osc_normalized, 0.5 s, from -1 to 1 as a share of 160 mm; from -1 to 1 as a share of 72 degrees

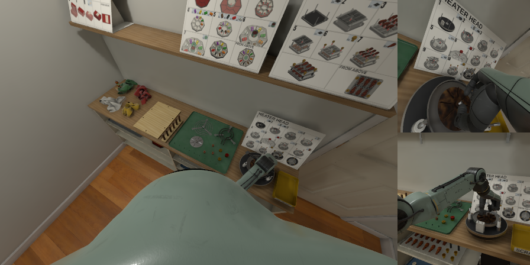R 372 -442 965, 0 1 -100, 46 -89 0, 13, tips 22 33 129, 23 79 130, 8 52 89, -13 48 79. Base. Camera 101 -7 1807, 56 -5 -83, -10 -100 0

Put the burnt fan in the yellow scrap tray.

[0.001, -0.002, -0.118, -0.002, 0.001, 0.004, 0.77, 0.000, 0.000, 0.000, 0.000, 0.000, 0.000, 0.000, 0.000, 0.000, 0.000, 0.000, 0.000, 0.000, 0.000, 0.000]
